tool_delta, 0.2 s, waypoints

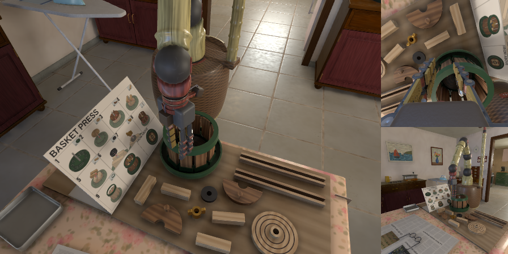R -36 537 444, 1 100 0, -73 0 68, 41. Base. Camera 1519, 0 71 70, 100 0 0

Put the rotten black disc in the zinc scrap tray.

R448524501499499502500 B500500500
